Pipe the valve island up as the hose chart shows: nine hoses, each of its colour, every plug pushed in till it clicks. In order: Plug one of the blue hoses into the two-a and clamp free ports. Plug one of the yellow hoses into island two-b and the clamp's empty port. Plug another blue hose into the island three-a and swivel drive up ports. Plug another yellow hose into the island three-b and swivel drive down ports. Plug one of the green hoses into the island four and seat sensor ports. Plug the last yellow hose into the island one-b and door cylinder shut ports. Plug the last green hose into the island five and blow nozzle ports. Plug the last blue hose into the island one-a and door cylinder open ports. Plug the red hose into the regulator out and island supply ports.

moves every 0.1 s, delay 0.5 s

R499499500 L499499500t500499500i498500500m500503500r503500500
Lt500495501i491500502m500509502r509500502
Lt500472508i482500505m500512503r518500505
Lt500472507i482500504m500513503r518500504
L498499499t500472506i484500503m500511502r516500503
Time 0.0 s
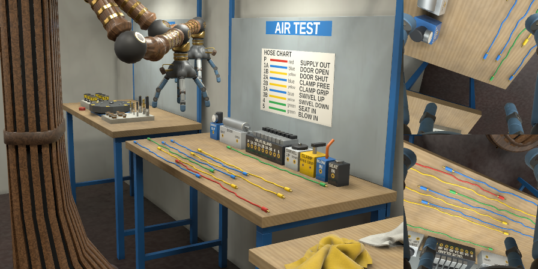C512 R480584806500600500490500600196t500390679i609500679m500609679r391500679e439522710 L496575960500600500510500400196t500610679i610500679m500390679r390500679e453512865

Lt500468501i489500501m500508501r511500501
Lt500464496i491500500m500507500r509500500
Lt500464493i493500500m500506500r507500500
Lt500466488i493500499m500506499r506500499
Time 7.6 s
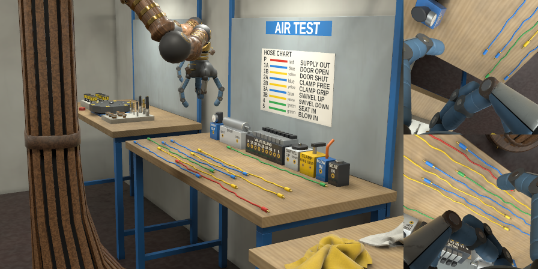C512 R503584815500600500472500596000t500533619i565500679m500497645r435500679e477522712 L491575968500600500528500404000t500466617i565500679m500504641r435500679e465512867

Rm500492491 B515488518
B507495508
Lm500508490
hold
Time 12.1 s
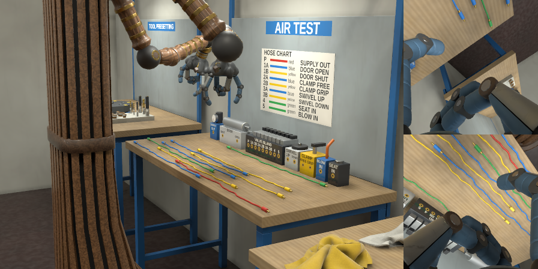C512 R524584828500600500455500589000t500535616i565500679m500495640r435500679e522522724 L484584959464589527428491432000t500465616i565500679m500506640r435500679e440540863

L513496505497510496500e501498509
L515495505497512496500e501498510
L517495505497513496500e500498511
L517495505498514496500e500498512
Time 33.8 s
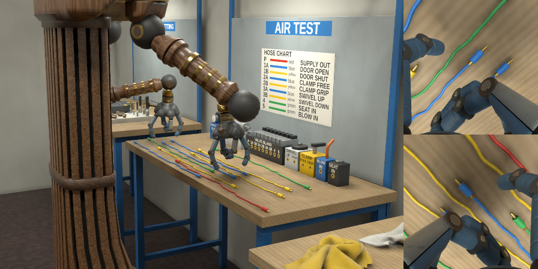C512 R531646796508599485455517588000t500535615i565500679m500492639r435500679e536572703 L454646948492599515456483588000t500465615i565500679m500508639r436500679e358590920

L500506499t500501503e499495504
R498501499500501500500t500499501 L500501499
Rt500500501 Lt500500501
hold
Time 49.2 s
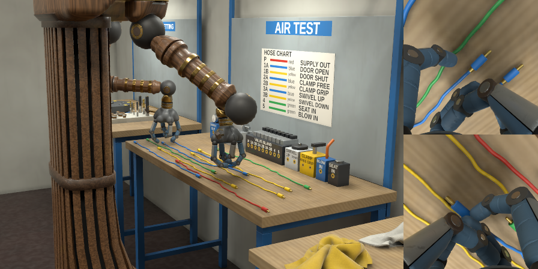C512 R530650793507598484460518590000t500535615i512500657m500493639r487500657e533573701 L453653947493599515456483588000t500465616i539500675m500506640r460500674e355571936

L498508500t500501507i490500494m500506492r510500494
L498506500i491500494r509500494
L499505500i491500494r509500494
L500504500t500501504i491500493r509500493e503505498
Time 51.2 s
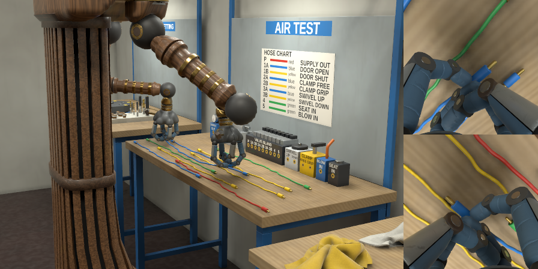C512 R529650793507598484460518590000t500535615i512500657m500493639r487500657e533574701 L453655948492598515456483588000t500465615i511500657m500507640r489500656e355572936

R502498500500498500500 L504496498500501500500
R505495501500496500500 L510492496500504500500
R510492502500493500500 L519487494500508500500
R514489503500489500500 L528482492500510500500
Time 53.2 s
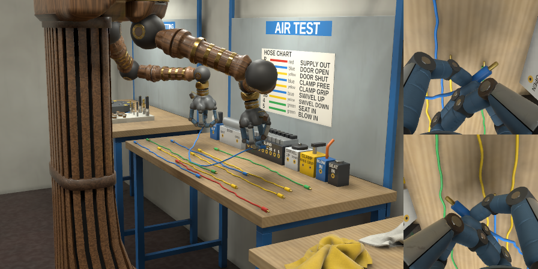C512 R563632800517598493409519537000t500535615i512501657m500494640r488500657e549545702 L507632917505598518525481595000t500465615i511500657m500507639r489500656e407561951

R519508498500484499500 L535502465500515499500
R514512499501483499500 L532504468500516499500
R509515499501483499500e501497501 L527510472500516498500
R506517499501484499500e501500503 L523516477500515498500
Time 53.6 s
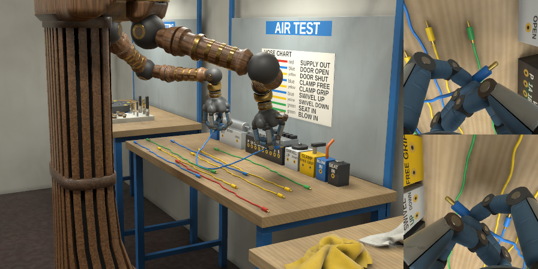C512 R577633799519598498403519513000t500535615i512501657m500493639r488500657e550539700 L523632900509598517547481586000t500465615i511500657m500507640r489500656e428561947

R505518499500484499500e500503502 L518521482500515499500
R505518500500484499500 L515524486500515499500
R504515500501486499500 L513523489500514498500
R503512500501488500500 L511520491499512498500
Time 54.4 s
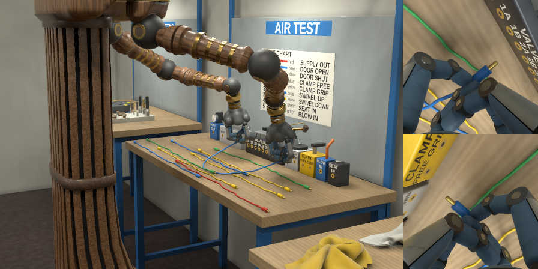C512 R588646798519598507409521465000t500535615i512501657m500493639r488500657e551537700 L548644877516598512581480555000t500465615i511500657m500507639r489500656e455560934

hold
hold
hold
hold
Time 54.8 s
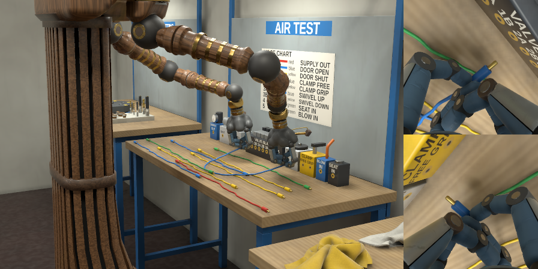C512 R590650798519598510413521455000t500535615i512501657m500493639r488500657e551537700 L551649874518598510587479546000t500465615i511500657m500507640r489500656e458561931

R498499501 L498499501
R497498502
L498499501
hold
hold
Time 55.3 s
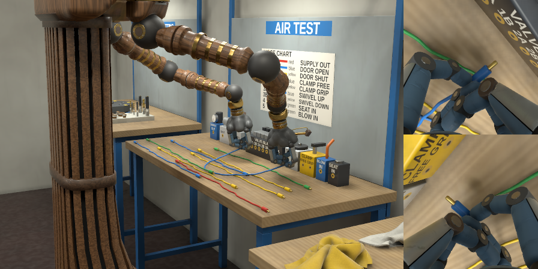C512 R590650798519598510413521455000t500535615i512501657m500493639r488500657e550538700 L551650874518598510587479545000t500465615i511500657m500507639r489500656e458561931

hold
R502501502500500501500t500498502i495500496m500496494r505500496 L502501502t500501505i494500496m500504495r506500496
R506502504499499502500 L505503504499500501500t500501506
R510504506498499502500t500499503 L509505506498500503500i494500495m500504494
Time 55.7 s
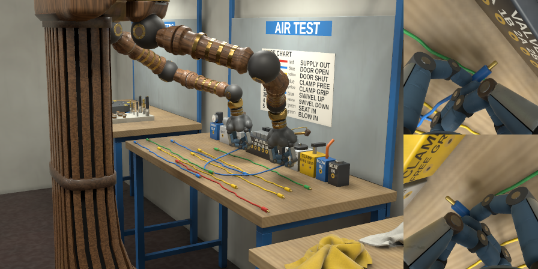C512 R589650799519598510413521455000t500535615i512501657m500493639r488500657e551538700 L551650874518598510587479545000t500465615i511500657m500507640r489500656e457561931

R513505507498499503500t500500504 L512507507498500503500m500504494
R513506508498499503500t500500505 L513507507498500502500t500501503m500504494
R512505506499500502500t500500506i496500497r504500497 L511505506499500502500r505500496
R508503505499500501500 L507502505
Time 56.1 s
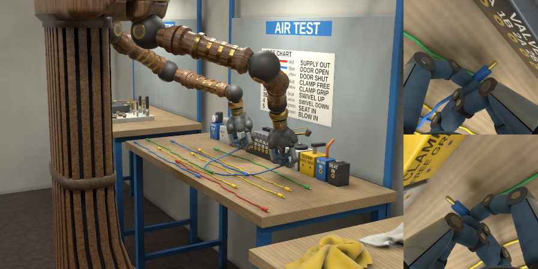C512 R590651799518598510413520455000t500534614i512501657m500493640r488500657e551538700 L552650874518598509587480545000t500465615i511500657m500507639r489500656e458561931

R506500504 L505500504
R504499504 L504499503
R504498503501500499500 L503498503500500499500
R503497502502500497500 L503497503502500496500
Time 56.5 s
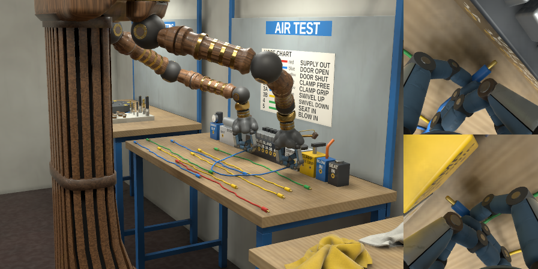C512 R596653802513599507413515453000t500535615i512501657m500493639r488500657e553539707 L557654877513599507588485546000t500466615i512500657m500507639r489500657e461561928

R502496501503500495500 L503497502503500494500
R503495502503500495500 L503496502502500495500
R504496503502500496500 L504496504502499497500
R504497504 L505498505501499498500t500501503
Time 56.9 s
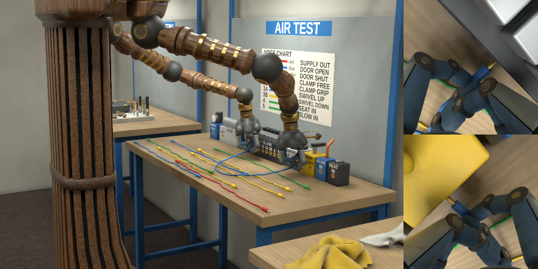C512 R599654803512599507413514453000t500535615i512501657m500494640r488500657e554540711 L560654878513599507588486546000t500466614i511500657m500507639r489500656e463561926

R504498504 L505498504
R503498503501500499500
R501499501501500498500 L501498502t500500504r503502498
R499498499 L499498502t500500505i497502497
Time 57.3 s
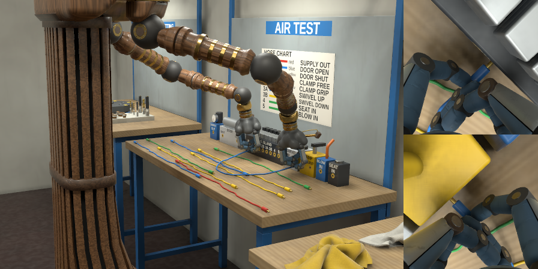C512 R601653804518598510414521453000t500535615i512502657m500494640r487502657e553540709 L562653879519598510587479546000t500466615i512498657m500507640r488498657e462561927

R498498499501500498500 L498498501
R498498500
L498499501t500500507m500504494
hold
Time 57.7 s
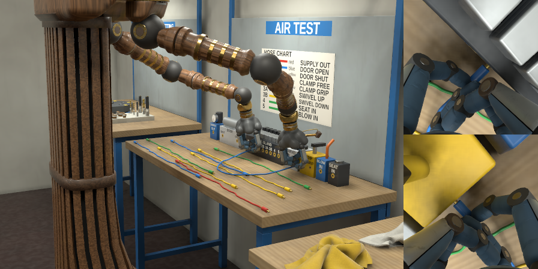C512 R602653805520597511414523453000t500535615i512503658m500494640r487503657e553540709 L563653879520598510586478546000t500466614i512497657m500507640r488497657e463561927

Lt500501503m500504494
Li506500504m500504494r494500504
Lt500502503i506501504r494501504
Li506502504r494503504
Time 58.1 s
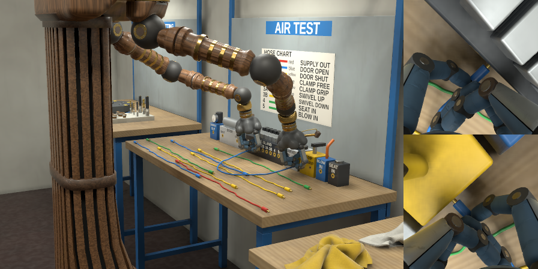C512 R602653805521597512415525454000t500535615i512502658m500494640r487502658e553541707 L562653880520597510586478546000t500465615i512498657m500507639r488498657e462561927

Lt500501504i498501501r501502501
Lt500500505i497501500r503501500
Lt500500506i497500500r503500500
Lt500500506i497500500r503500500
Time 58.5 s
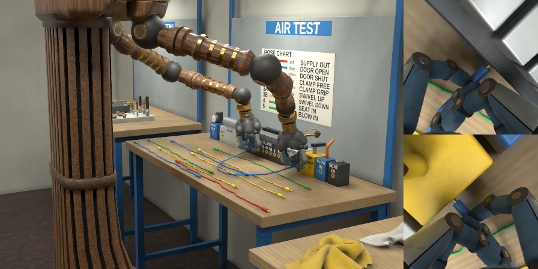C512 R602653805521597512415525454000t500535615i512502658m500494639r487502658e553540707 L562653880520597510586478546000t500465615i514498659m500507640r486498658e462561927

Li497500500r503500500
Lt500502503i497500500r503500500
L499499500i497500500r503500500
Li497500500r503500500
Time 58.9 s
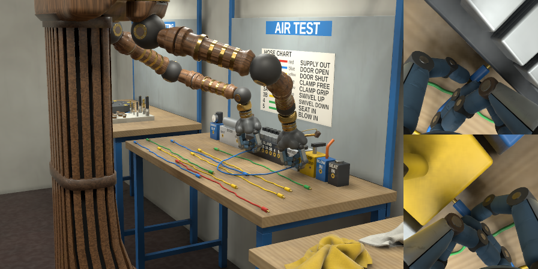C512 R602653805521597512415525454000t500535615i512502658m500494640r487502658e553540707 L562653880520597510586478546000t500465615i515500661m500507639r485500661e462561927

Li497501500r503500500
Lt500500504
Rt500498502i506500504r494500504 Lt500500505i497501500r503500500
Rt500498503i506499504r494499504 Lt500500506m500504494
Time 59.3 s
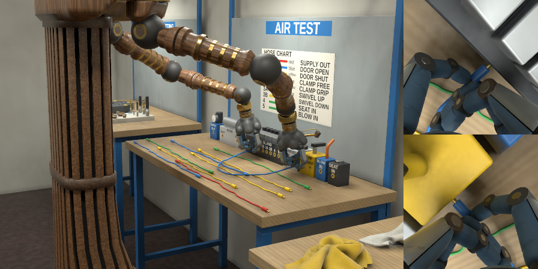C512 R602653804521597512415525454000t500535615i512502658m500493639r487502658e553540707 L562653880520597510586478546000t500466615i513500662m500507639r486500662e462561927

Ri506498504r494498504
Rt500499505i499498501r502499501
Rt500500505i497499500
Rt500500506i497500500r503500500
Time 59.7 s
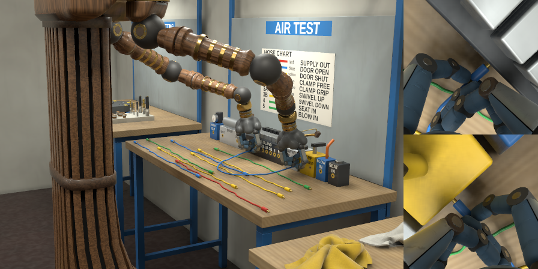C512 R602653804521597512415525454000t500535615i512502658m500494640r487502658e553540707 L562653879520597510586478546000t500466615i513500663m500507639r487500663e462561927

Rt500500506i497500500r503500500
Ri497500500r503500500
Rt500498503i497500500m500496494r503499500
Ri497500500r503499500
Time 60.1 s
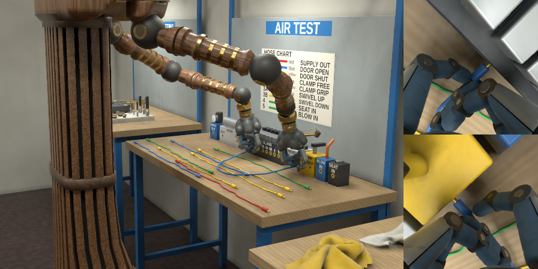C512 R602653804522597512415525454000t500534615i517500662m500493639r483500662e553540707 L562653879520597510586478546000t500465615i513500664m500506640r487500664e462561927

Rr503499500
Ri497501500
Rt500500504r503499500
Rt500500507i493501500m500492489r507499500 Lt500501507i498500502m500508489r503501502
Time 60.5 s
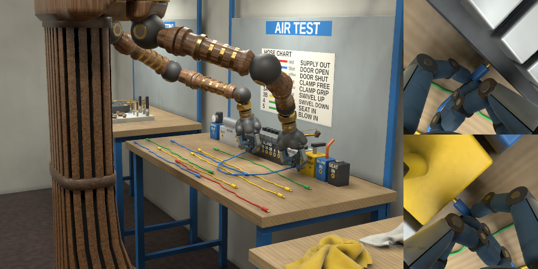C512 R602653804522597512415525454000t500535615i514500662m500494639r485500662e553540707 L562653879520597510586478546000t500465615i513500664m500507640r487499664e462561927

R498499500500500499500 L498499500501500499500t500501505i494500500m500508489r507501500
R498498500501500498500i493500500r507499500 L498498500502501497500i493501500
R497498499502501496500i492499500r508498500 L497498500502501496500i493501500r507502500
R496497499502501495500t500500505i493498500 L497497500502500495500i493501500r506502500e497499503
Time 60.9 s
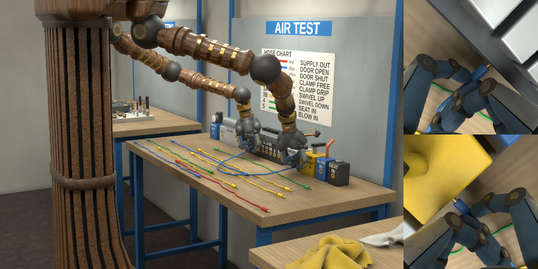C512 R602653804522597512415525454000t500534614i514500664m500493639r486500664e553540707 L562653879520597510586478546000t500465615i513500664m500507640r487499664e462561927

R496497499502500495500i495498501r507498500 L497496499503500494500t500500507i496501501m500508489r505502501
R496496499503500496500e497501493 L497496499503500494500
R496496499503501496500 L496496499503500495500
R497495499503501495500 L496495499503500495500
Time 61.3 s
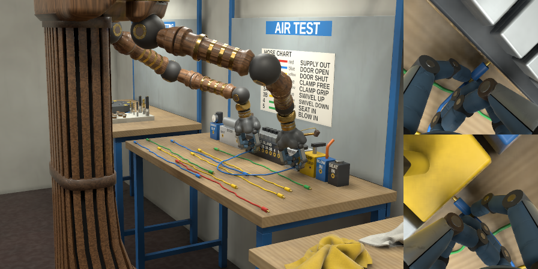C512 R601652804524596513415527454000t500534615i513501668m500493640r487500668e552540706 L562652879523597512586474545000t500465615i512500667m500507639r488500668e462561928

R497495499502501496500t500500507i515503508r484503508 L497496499502500495500i515497508r484498508
R496496500501500497500i516504508r484505508 L497497499502501496500t500501505i516496508r484496508
R497498501501500498500i516504507r484505507 L497498499i516496507r484496507
Ri505500502r495500503 Li505500503r496499503
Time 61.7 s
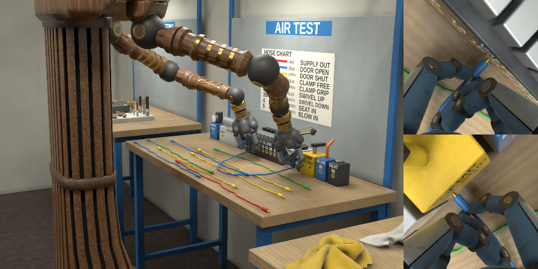C512 R600651804530594516417535456000t500535615i512499672m500493639r488499671e550541702 L561650879531594516583466543000t500465615i512501671m500507639r488501672e459561930

R499499500t500499505i497498500r502498500 Li498502500r503502500
Ri495498499m500492489r505497500 Lt500500506i495502499r505502499
Ri495499499r505498499 Lt500500507i493501500r507502500
Li493501500r508501500
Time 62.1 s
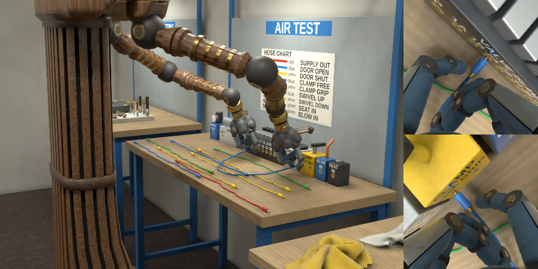C512 R600649804536592519419540457000t500535615i525502679m500493639r476502678e549542699 L561649879537591519581459541000t500465615i524498678m500507640r475499679e457562931

Rt500500507 Li492501500m500508489r509500499
Rm500492489 Li490500497r512500496
Lt500501505i489500496m500508488r513500494
Li488500495m500508488r513500494
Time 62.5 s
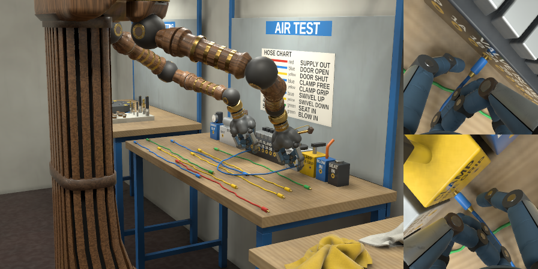C512 R600649804536591519419541458000t500535615i524501679m500493639r476501680e548543698 L561649879537591519581459541000t500465615i524499679m500508639r476499680e457562931

Li488500495r513500493
Rt500499505 Li488500494r514500492
Lt500500506r515500490
Lt500500507
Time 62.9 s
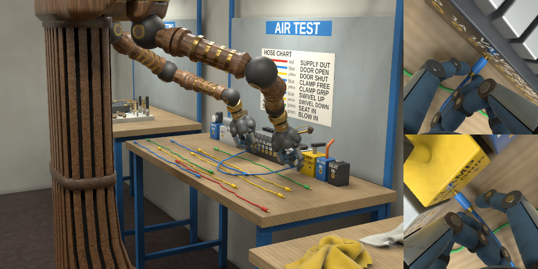C512 R600649804536591519419541458000t500535615i522501679m500493639r478500679e548542698 L561649879537591519581459541000t500465615i515500678m500507640r487500678e457562931

hold
Rt500500506
Rt500500507
Ri493499500r507500500
Ri492499499r508500499
Ri491500498r509500498
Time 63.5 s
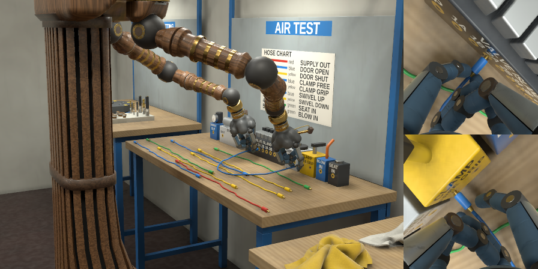C512 R600649804536591519419541458000t500534615i522501679m500492639r478500679e548542698 L561649879537591519581459541000t500465615i512500678m500508639r489500678e457562931

Rt500499505i489500496r511500496
Ri489500495r511500495
Ri489500495r511500495
Ri488500494r512500494
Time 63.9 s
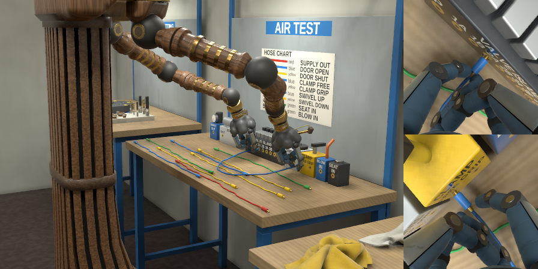C512 R600649804536591519419541458000t500535615i521500679m500492639r479500679e548543698 L561649879536591519581459541000t500465615i512500678m500507640r489500678e457562931

Rt500500506
Rt500500507m500492488
hold
hold
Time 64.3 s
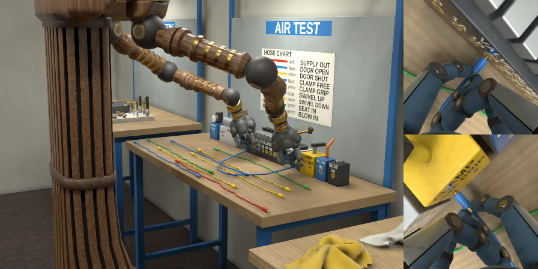C512 R600649804536591519419541458000t500534615i512500677m500492639r488500678e548543698 L561649879536591519581459541000t500465615i512500678m500507639r489500677e457562931

R500499501 L501499501
R502498502 L503498502
R504498503 L504497503
R506497504 L506497504
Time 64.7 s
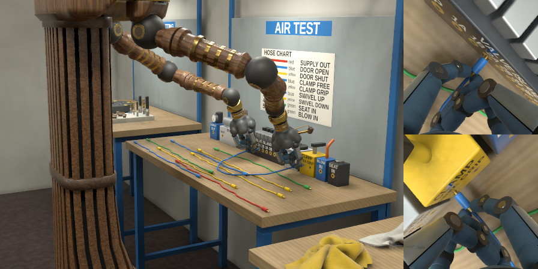C512 R600649804536591519419541458000t500535615i512500678m500492639r488500678e548542698 L561649879537591519581459541000t500465615i512500678m500507640r489500677e457562931

R507497505 L507498505
R508497505 L508498506
R509497506 L509498507
R510497506 L510498508
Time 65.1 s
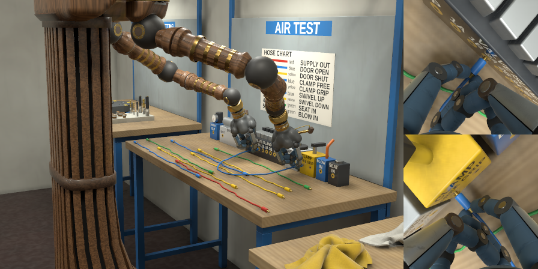C512 R600649804536591519419540458000t500535615i512502678m500493639r488502678e548542698 L561649879536591519581459542000t500465615i512497678m500507639r489498677e457562931

R511497507 L510498509t500501505r513512493
R512497507 L511497509r514512493
R513498506t500499505 L511498510r514512492
R511499505m500492488 L509498508t500500507r515512491
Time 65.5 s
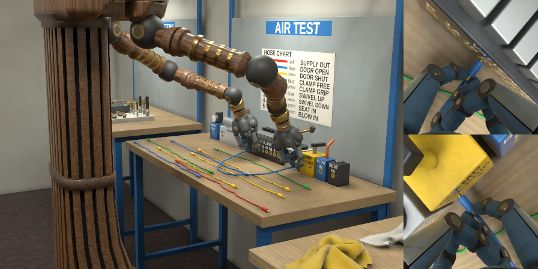C512 R602648805535592519418540458000t500535615i512507678m500492639r488507678e549542700 L563648879536592518582460541000t500465615i512492678m500507640r489493677e458561930

R509498505 L508498508r515512491
Rt500500506 Lr515512491
hold
hold
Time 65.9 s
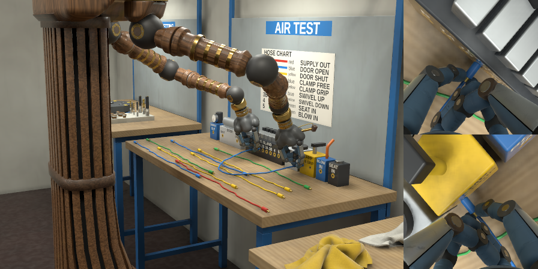C512 R604648806535592518418539458000t500535615i512512677m500493639r489511677e550541702 L565648880536592518582460541000t500465615i512488677m500508639r490490677e460560930

R505500503i493492497m500496494r507492497 L504499505t500502503i493508497m500504494r504504498
R501500501 L500500503
R495501498 L495501500m500504494
R490503495t500498503m500496494 L490502496
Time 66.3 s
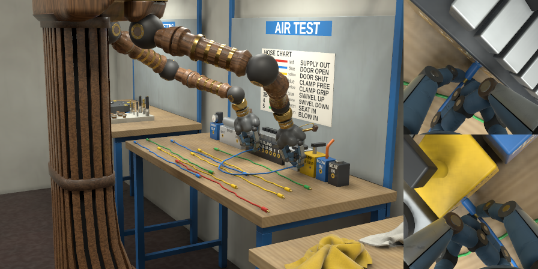C512 R604647806534592518418539458000t500535615i512513677m500492639r489513677e551541703 L566647880535592518582460541000t500465615i513487677m500507639r490488676e460560930

R489503494i492495496r507495496 L488502495t500500505r506502498
R489501495i493500496r507501496 L489501495i493502496r506498497
R492500497 L492500496
hold
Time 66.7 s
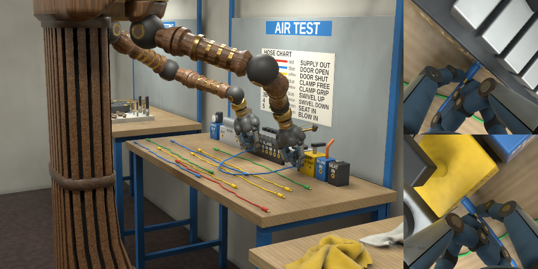C512 R604648806535592519418540458000t500535615i512513677m500493640r489512677e551541702 L565648881536592518582460542000t500466614i513487678m500507640r489488677e460560930

Rt500500505r507503496 L496500498t500500506i494500496r505499497
Rt500500506 Lt500501503i493502496m500504494r505500497
Rt500500507i494502497r506501497 Li503500500m500504494r497500500
Ri494501497m500496494r506500497
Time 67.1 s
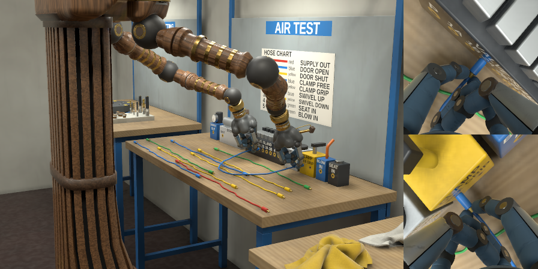C512 R601649805536591519419541458000t500534614i512504678m500492639r489504678e549542699 L562649879537591519581459542000t500465615i512496678m500508639r489493678e457562931

Ri494500497m500496494r505499497 Li503496500m500504494r497498500
Rt500499503m500496494 Lt500501504i503499500r497501500
Lt500500505i503502500r497503500
Lt500500506i503504500r497505500
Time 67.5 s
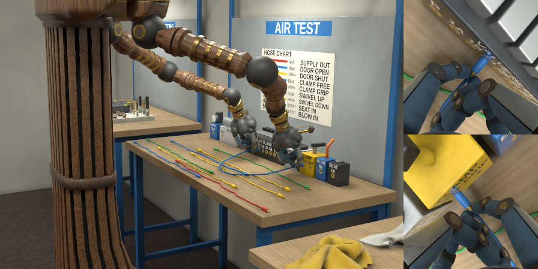C512 R601649804536591519419541458000t500534615i512504678m500492639r489505678e549542698 L562649879537591519581459542000t500466615i512498678m500507639r489495678e457562931

Lt500500507i503503500r497504500
Lt500501506i503502500r497503500
Lt500502503i503501500m500504494r497501500
Li503501500m500504494r497501500
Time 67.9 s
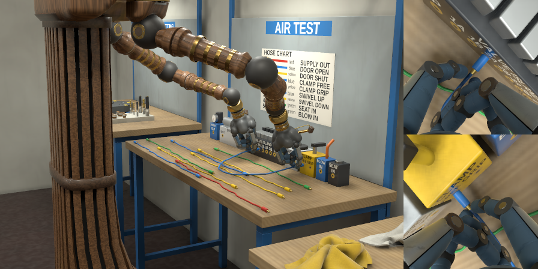C512 R600649804536591519419541458000t500535615i511502678m500493640r488503678e548542698 L561649878537591519581459541000t500466614i515496677m500507639r485494677e457562931

Li503500500r497501500
Lt500501504i503500500r497500500
Li503500500r497500500
Rt500499503i503500500r497500500 Lt500500505i503500500m500504494r497500500
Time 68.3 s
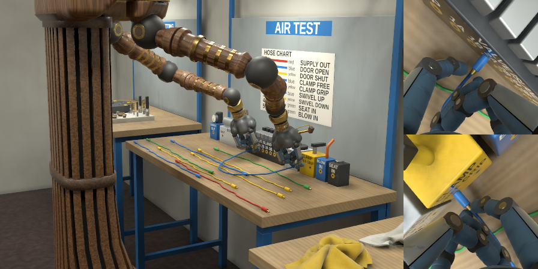C512 R600649804536591519419541458000t500534614i511502678m500493639r488503678e548542698 L561649878537591519581459541000t500465615i519499677m500507640r482499677e457562931

Lt500500506i503500500r497500500
Ri503500500r497500500 Lt500500507i503500500r497500500
R498499500t500499504i503499500r497499500 Li503500500r497500500
Rt500500505i503499500r497498500 Li503500500r497500500
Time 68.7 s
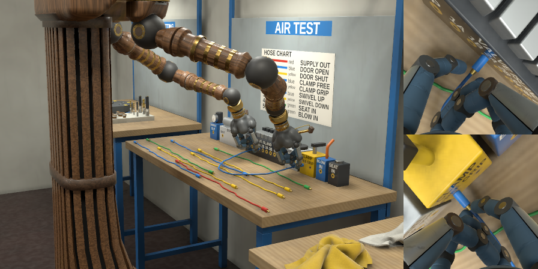C512 R600649804536591519419541458000t500534615i511502678m500493640r488503678e548542698 L561649879537591519581459541000t500466614i522500677m500507639r478500677e457562931

Rt500500506i503498500r497498500 Lt500502503i503500500m500504494r497500500
Rt500500507i503499500r497498500 Li503500500r497500500
Rt500500507i503499500m500496494r497499500 Li503500500r497500500
Ri503499500m500496494r497499500 Li503500500r497500500
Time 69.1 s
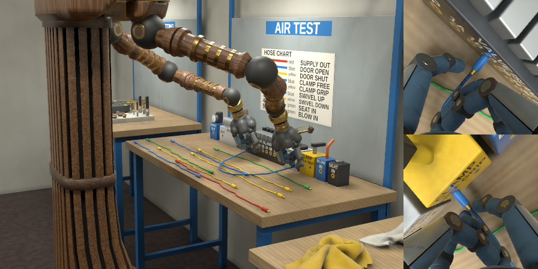C512 R600649804536591519419541458000t500534614i514502678m500493639r486503678e548542698 L561649878537591519581459541000t500465615i526500677m500507640r475500677e457562931

Rt500498503i503500500m500496494r497500500 Lt500500504i503500499r497500499
Ri503500500r497500500 Lt500500505i503500499r497500499
Ri503500500r497500500 Lt500500506i504500500m500504494r496500500
Ri503500500m500496494r497500500 Lt500500507i505500501r495500501
